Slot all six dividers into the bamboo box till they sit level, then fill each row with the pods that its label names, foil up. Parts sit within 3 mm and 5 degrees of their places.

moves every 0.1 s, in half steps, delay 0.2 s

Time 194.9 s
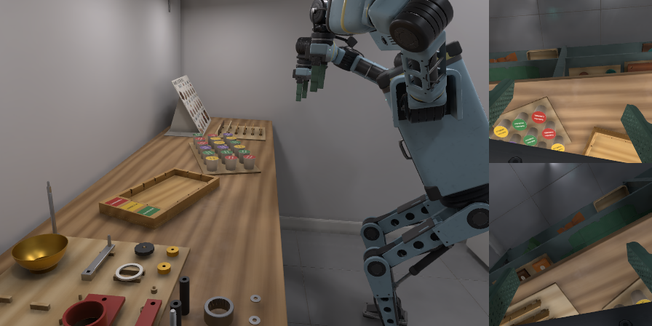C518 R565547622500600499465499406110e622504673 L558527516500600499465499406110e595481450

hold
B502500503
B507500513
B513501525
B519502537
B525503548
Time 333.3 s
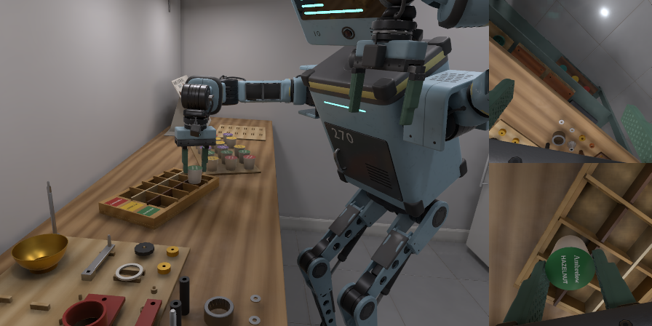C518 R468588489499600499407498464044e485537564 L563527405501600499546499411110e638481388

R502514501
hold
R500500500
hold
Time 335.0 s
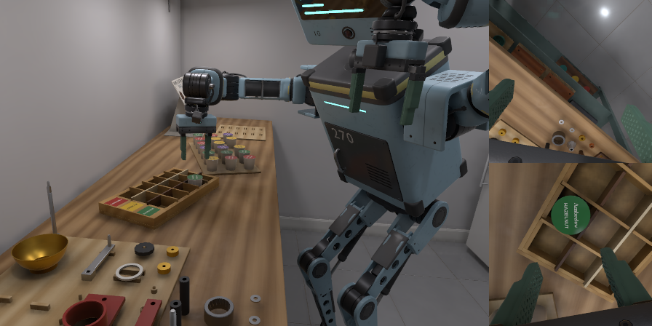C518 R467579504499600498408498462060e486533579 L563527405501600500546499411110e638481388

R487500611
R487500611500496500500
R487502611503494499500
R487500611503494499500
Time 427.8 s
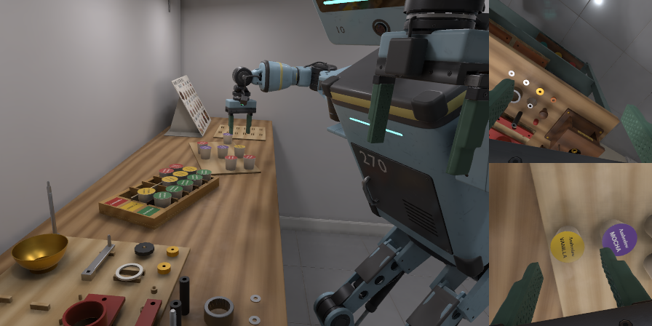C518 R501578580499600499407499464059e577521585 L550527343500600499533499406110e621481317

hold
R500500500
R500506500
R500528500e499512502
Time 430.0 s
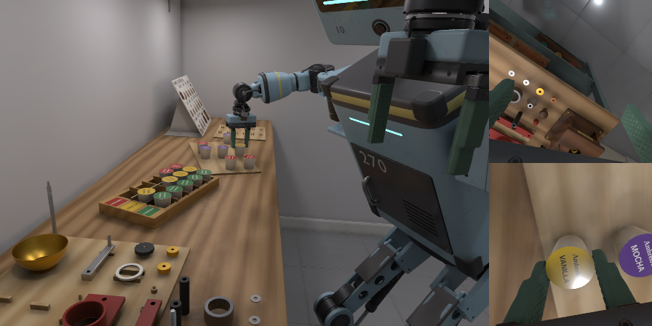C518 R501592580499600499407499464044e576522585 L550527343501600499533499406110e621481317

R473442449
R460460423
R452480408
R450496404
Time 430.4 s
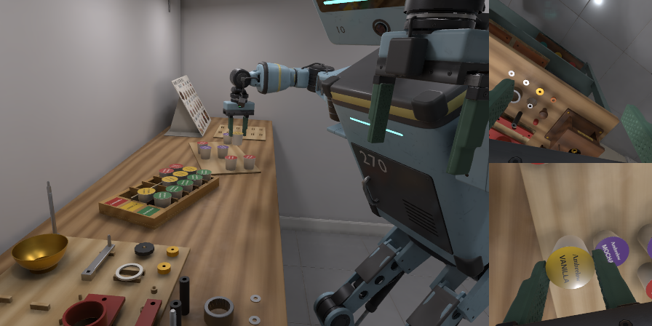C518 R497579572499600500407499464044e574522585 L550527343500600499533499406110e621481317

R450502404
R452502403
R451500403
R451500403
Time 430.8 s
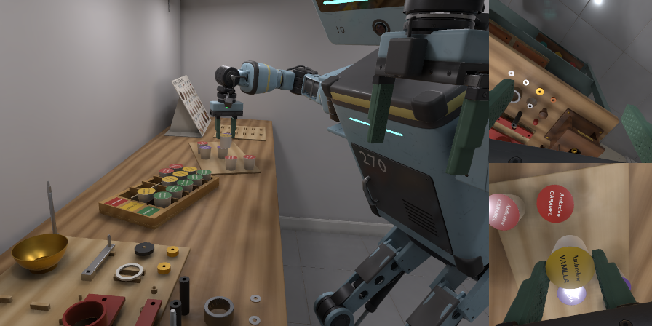C518 R485577549500600500407500464044e554527582 L550527343501600499533499406110e621481317

R451502403499500502500
R452502403
R452500403e414524449
R451500405e419518444
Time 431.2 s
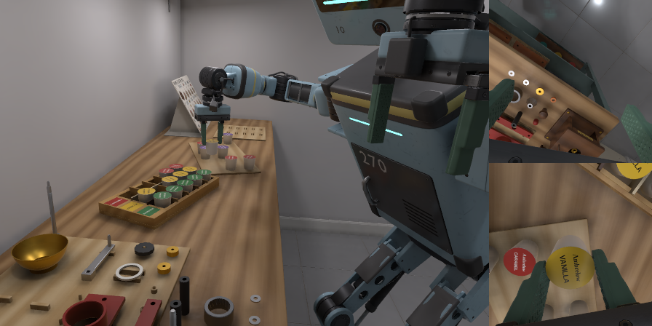C518 R474577527499600500407499464044e535534574 L550527343501600499533499406110e621481317

R450500404e419516435
R452502403e425516432
R452500403
R452502403
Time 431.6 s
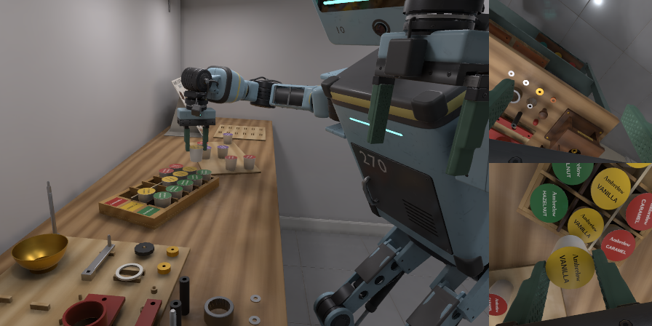C518 R465577509499600500407499464044e521537564 L550527343501600499533499406110e621481317

R452500403
R454500404497500501500
R456500413
R461500422
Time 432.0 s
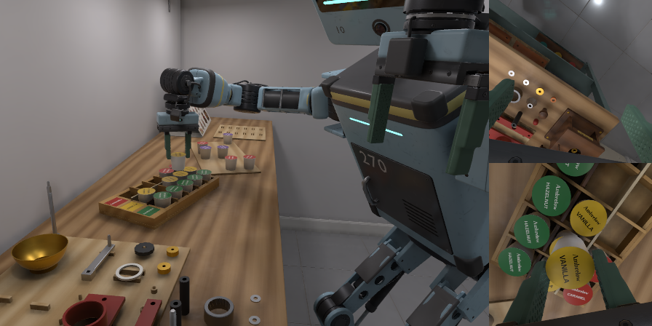C518 R453577485500600499407499464044e503540542 L550527343501600499533499406110e621481317

R470502438
R477502454
R487500474
hold
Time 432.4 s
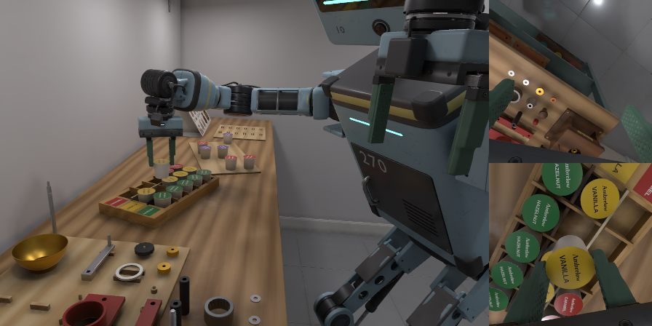C518 R447577472500600499407499464044e498540530 L550527343501600499533499406110e621481317

hold
hold
hold
R500528500
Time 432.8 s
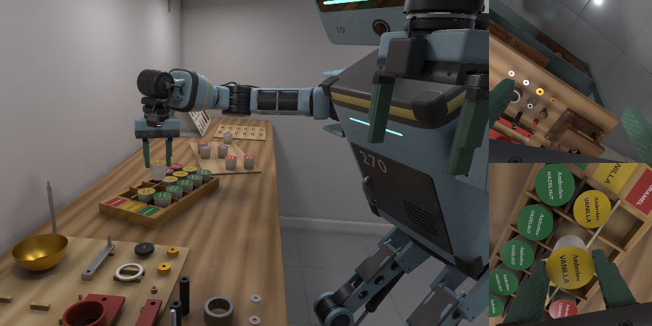C518 R446577470499600499407499464044e497539526 L550527343500600499533499406110e621481317

R502554501
R501564503
R500556500
R501544498
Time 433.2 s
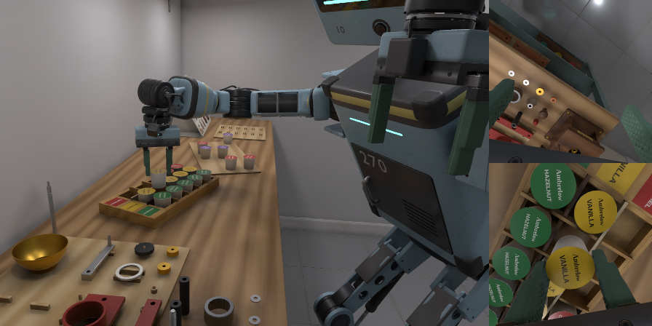C518 R446585470499600499407499464044e497542527 L550527343500600499533499406110e621481317

R503528499
R502514501
hold
hold
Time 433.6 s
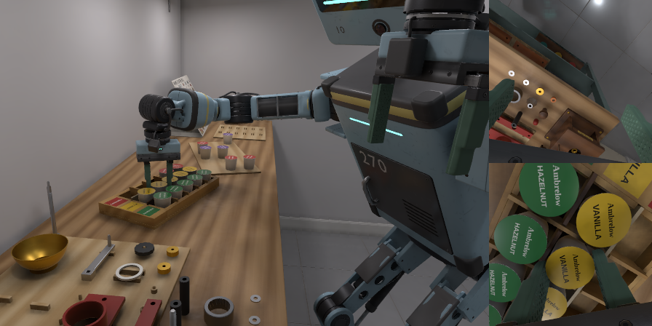C518 R446593470499600499407499464044e498547527 L550527343500600499533499406110e621481317

R500500500501500498515
hold
hold
hold
R500490500
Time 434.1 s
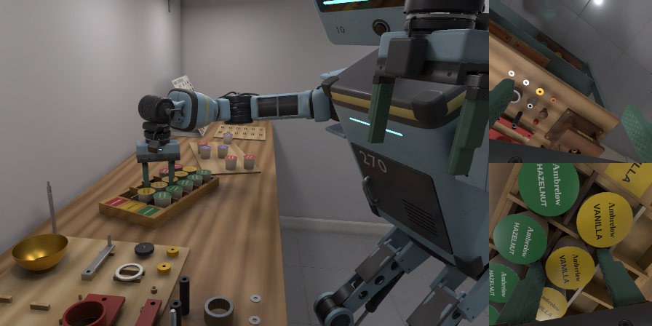C518 R446593470500600499407500464059e498546527 L550527343500600499533499406110e621481317

R500472500
R503452506
R511440517
R525444538
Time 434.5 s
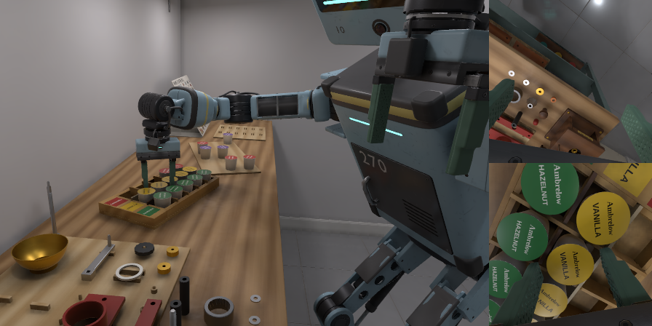C518 R446590471500600499407499464059e498545527 L550527343501600499533499406110e621481317

R542460566500502500500
R551478582
R558492586500502500500
R558498586
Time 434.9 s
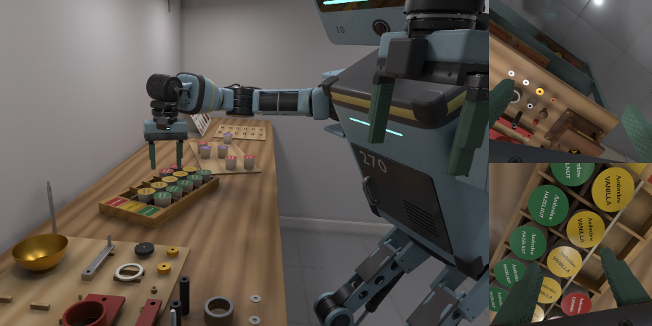C518 R453579481499600499406499465059e503541541 L550527343500600500533499406110e621481317

R558500586501502498500
R557502588
R559502589500502500500
R559500589
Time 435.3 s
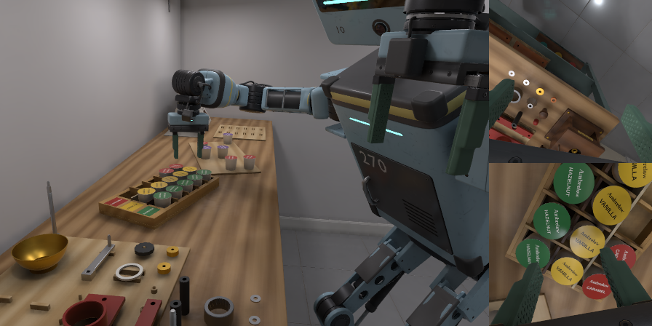C518 R464578498499600499406499466059e513540555 L550527343500600500533499406110e621481317

R558498586
R558500586501502498500
R558500586
R555500582
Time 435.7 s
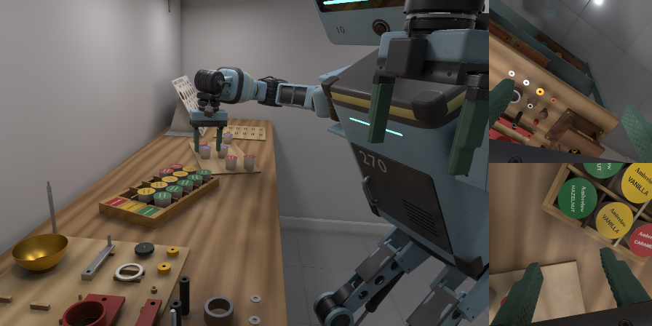C518 R477578517498600499406498467059e530536572 L550527343500600500533499406110e621481317

R550500575
R543500564501502498500e572478523
R534500550e556486514
R520500534e538492509
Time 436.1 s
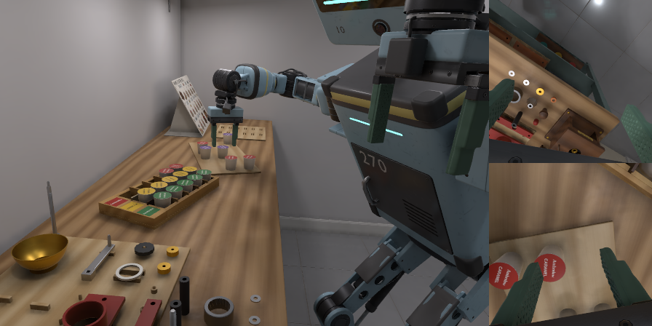C518 R490579536499600500405499468059e554527582 L550527343500600499533499406110e621481317

R510500515
hold
hold
R499526502
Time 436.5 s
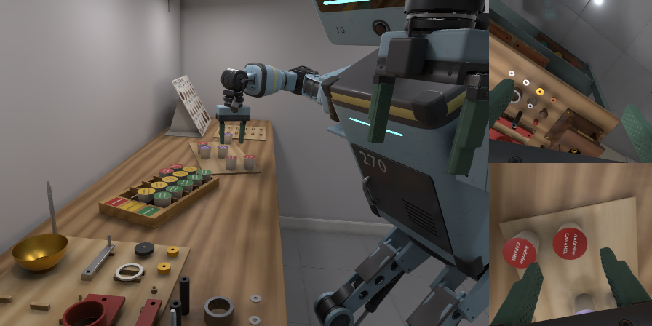C518 R494579542499600500405499469059e559526583 L550527343500600499533499406110e621481317

R499552502
R502560501
R502556501
R502544501
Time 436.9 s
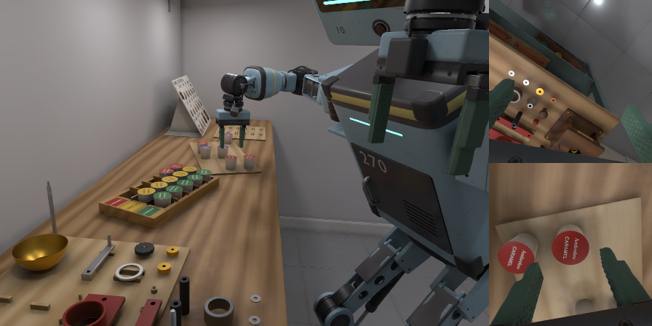C518 R494586542500600500405499469059e559526583 L550527343500600499533499406110e621481317

R500532500
R500516500
hold
hold
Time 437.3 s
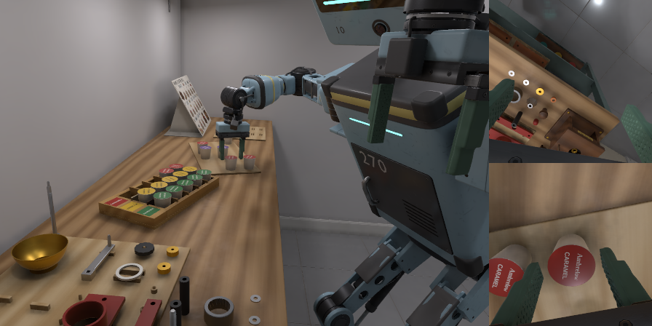C518 R494595542500600500405500469059e558526583 L550527343500600499533499406110e621481317

R501500498500500500483
hold
R500500500
hold
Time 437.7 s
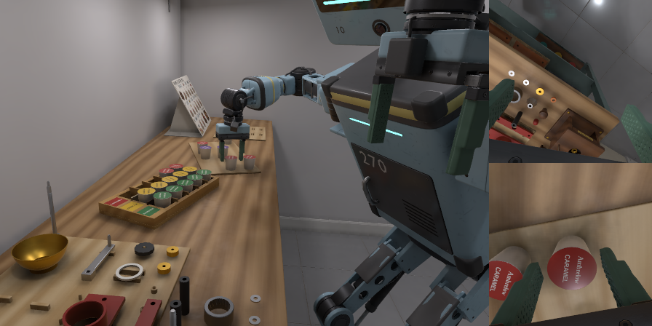C518 R494595542500600500405499469051e558526583 L550527343500600499533499406110e621481317

hold
R500500500500500500497
R500500500500500500497
R500500500500500500497
hold
R500496500
R500478500
R498458499
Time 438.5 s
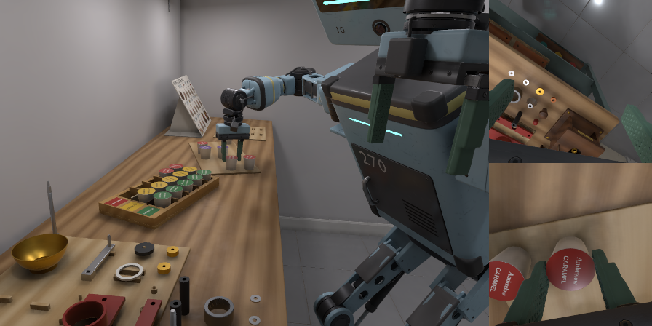C518 R494594542500600500405499469045e558526583 L550527343501600499533499406110e621481317

R491440491
R481430476
R461442451
R442464430500500500500
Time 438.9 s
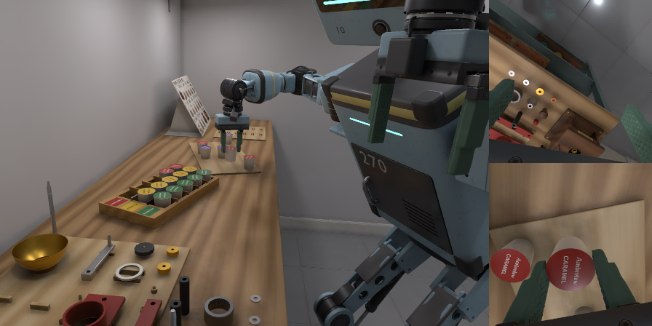C518 R493584541499600500405499469045e558526583 L550527343500600499533499406110e621481317

R431484417500498500500
R430496416
R430502414e403528445
R430502414499498502500
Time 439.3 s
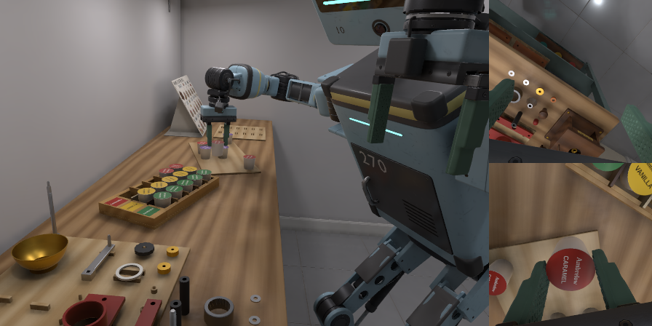C518 R478577524500600500405500468045e535534574 L550527343501600499533499406110e621481317

R429500413
R430502414
R430502414500498500500
R432502415
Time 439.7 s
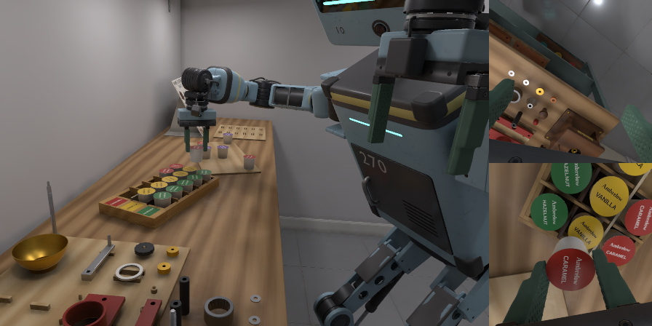C518 R463577505499600499406499467045e516539559 L550527343501600499533499406110e621481317

R430502414
R430502416
R431502417499498502500
R431502417
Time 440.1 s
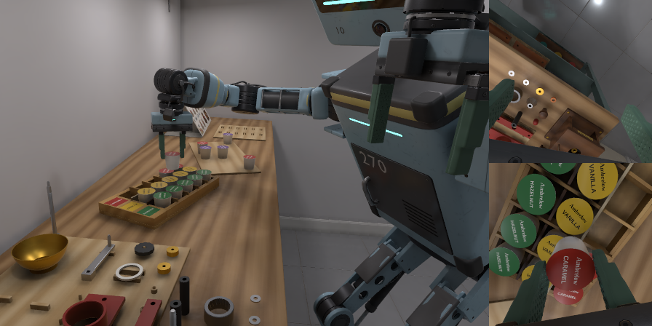C518 R448577486500600500406500466045e502540538 L550527343500600499533499406110e621481317

R436502422500498500500
R444504431500498500500
R453502445
R465502460
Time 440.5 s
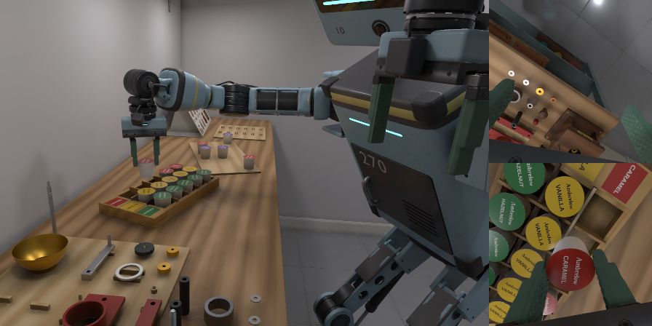C518 R435577471500600500406500465045e495538520 L550527343501600499533499406110e621481317

R479500480
R492502493
hold
hold
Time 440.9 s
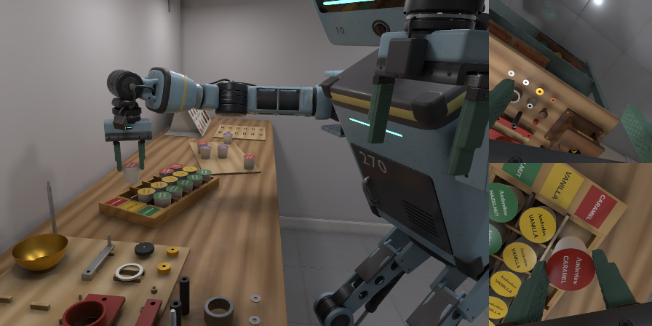C518 R429577463500600499406499465045e493535505 L550527343501600499533499406110e621481317

hold
hold
R499526502
R498554504
R498562504
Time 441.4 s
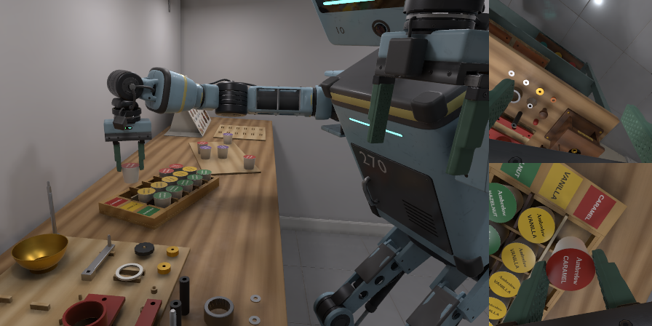C518 R429578463499600499407499464045e493536505 L550527343500600499533499406110e621481317

R499554502
R500542500
R499528502
R500514500
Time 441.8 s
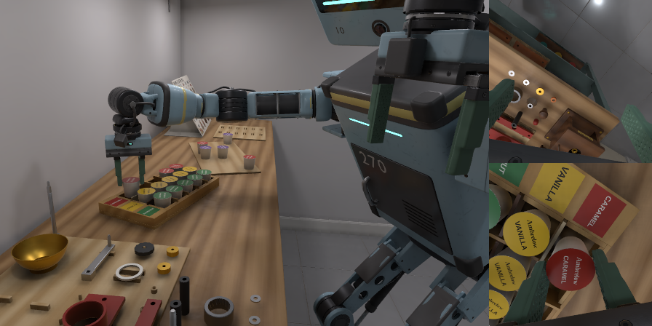C518 R429591464499600499406499465045e493542506 L550527343501600499533499406110e621482317

hold
hold
hold
R500500500500498500515
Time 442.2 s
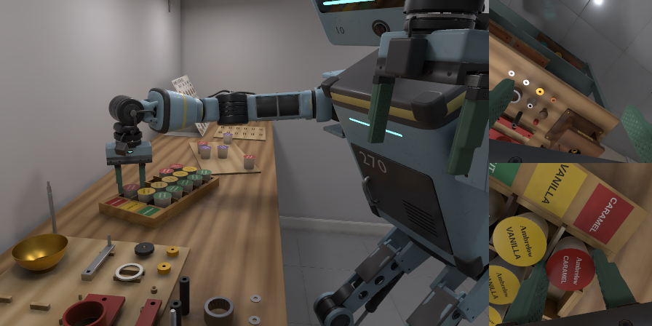C518 R428593464499600499406499465045e494543506 L550527343500600499533499406110e621481317

hold
hold
hold
R500488500
R500468500
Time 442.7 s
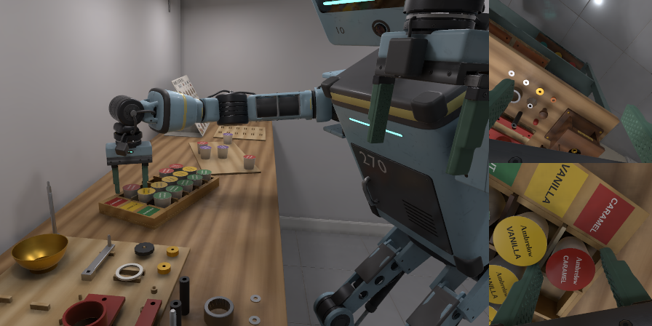C518 R428593464499600499407499464060e494543506 L550527343500600499533499406110e621481317

R505448507
R518436521
R539444542499502502500
R560462562
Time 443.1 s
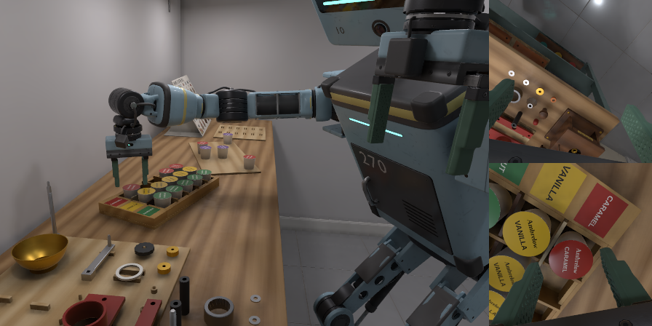C518 R429587464499600499407499464060e493540507 L550527343501600499533499406110e621481317

R573482576
R576494578
R578500579
R580502580
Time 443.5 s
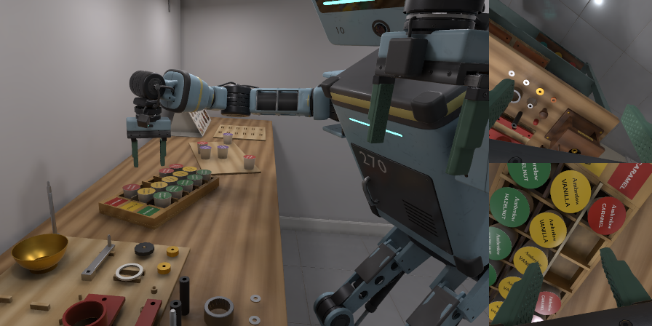C518 R441578477498600499407498464060e497540528 L550527343500600499533499406110e621482317

R580500580
R579500581
R577500581
R578502579
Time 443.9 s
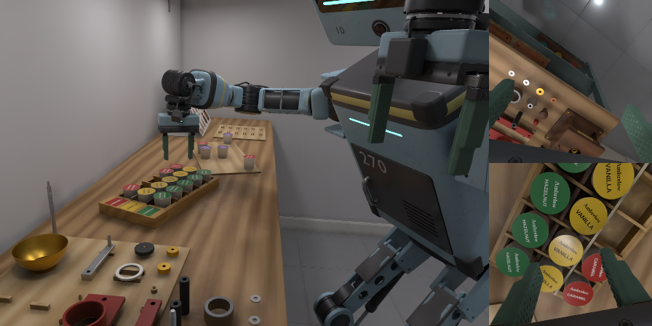C518 R460578496498600499407498464060e512540555 L550527343500600500533499406110e621482317

R580502580
R580500580
R580500580
R578500579501498498500
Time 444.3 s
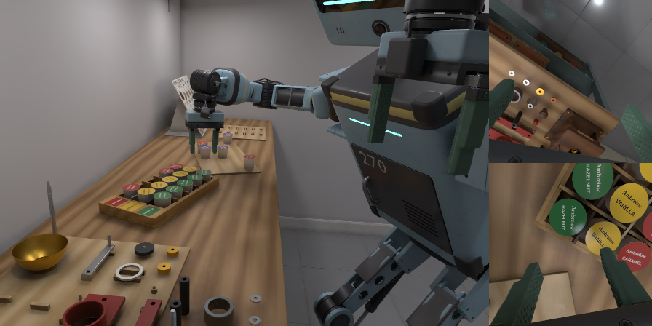C518 R477578513499600499407498464060e531536572 L550527343500600500533499406110e621482317

R577500581
R577500581e617454536
R577500576e617464527
R571498570
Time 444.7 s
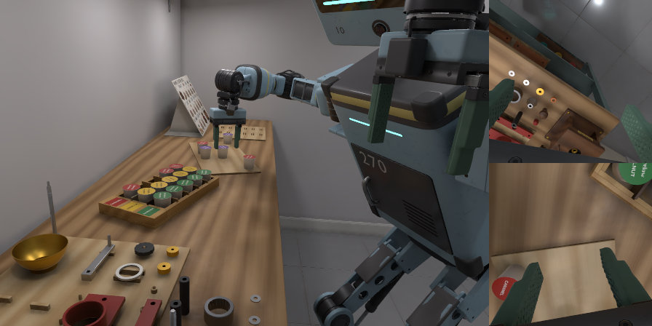C518 R494579531499600499407499464060e556526583 L550527343501600500533499406110e621482317

R559500559
R546502545
R529500530
hold
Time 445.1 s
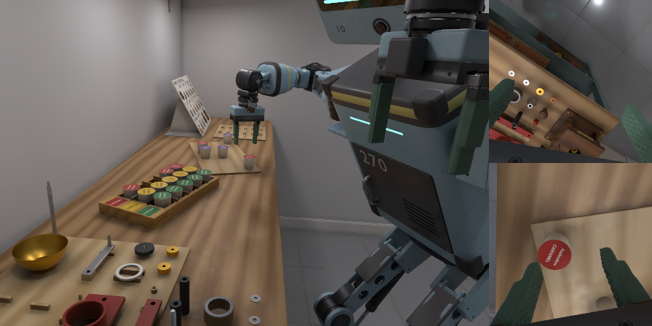C518 R509579545499600499407498464060e576520585 L550527343500600499533499406110e621481317

hold
hold
R500500500
R500514500
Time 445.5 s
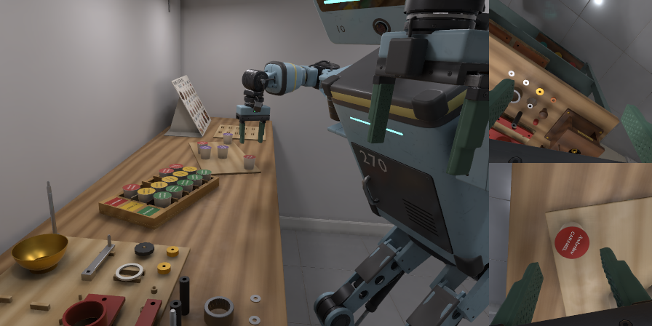C518 R511579547499600499407499464060e579520585 L550527343501600499533499406110e621481317

R500538500
R500556500
R498560499
R499550497e488508500
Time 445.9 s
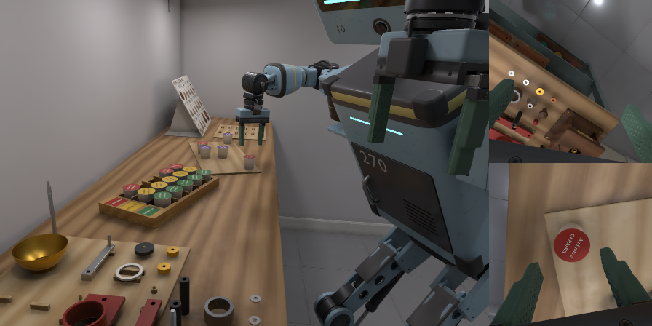C518 R511584547499600499407499464060e578519585 L550527343500600499533499406110e621481317

R501538498e493510501
R500524500
hold
hold
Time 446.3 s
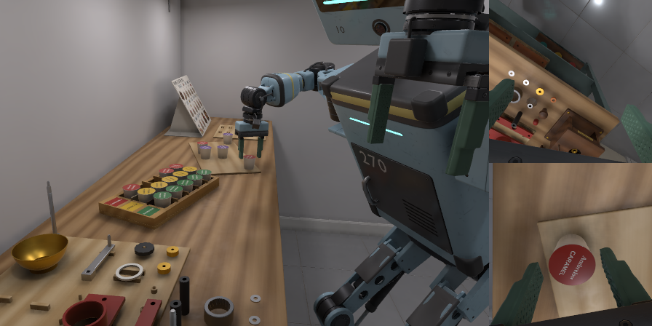C518 R511594547499600499407499464060e576521585 L550527343501600499533499406110e621481317

R500500500500500500482
hold
hold
hold
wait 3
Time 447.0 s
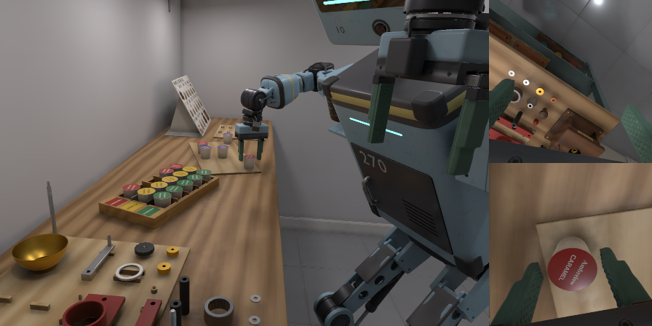C518 R511595547499600499407499464056e576521585 L550527343500600499533499406110e621481317

hold
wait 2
R500480500
R498460499
R492442493
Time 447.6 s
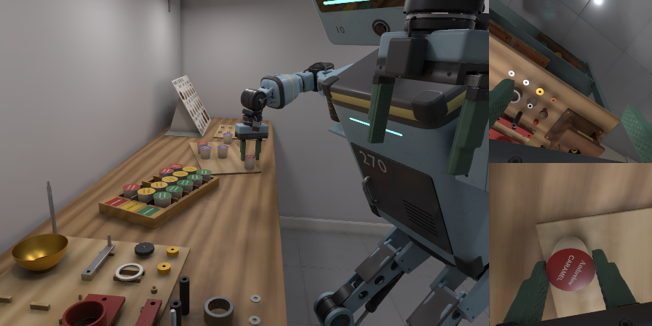C518 R511595547499600499407499464045e576520585 L550527343501600499533499406110e621481317

R484434484
R462442466
R443458446
R429478434500500500500
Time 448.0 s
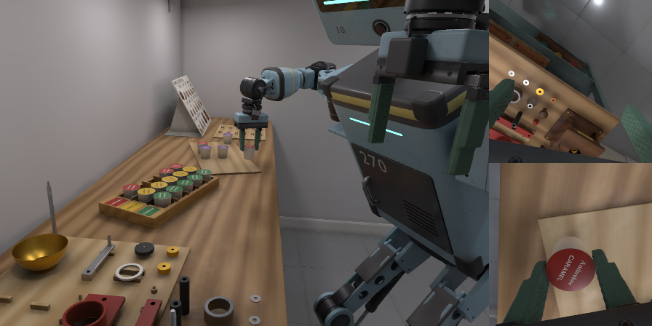C518 R508582544499600499407498464045e572521585 L550527343500600499533499406110e621481317

R425494429
R425500429
R425500429
R425502429
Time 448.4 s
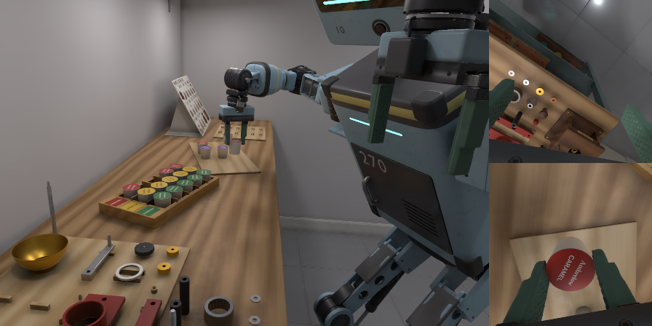C518 R493577530499600499407499464045e548529580 L550527343501600499533499406110e621481317

R425502429e405532448
R425500429
R425498429
R427502429
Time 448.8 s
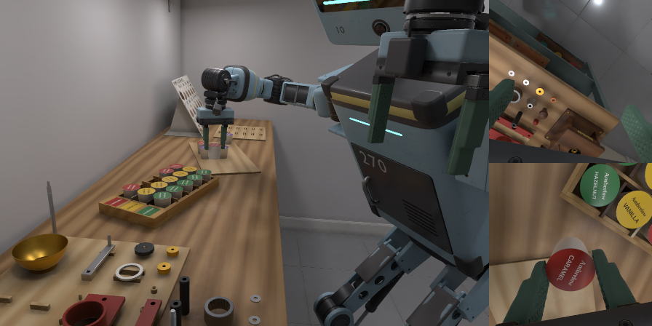C518 R476577515499600499407499464045e526537569 L550527343501600499533499406110e621481317

R426502430
R426502430
R425500429
R426500430
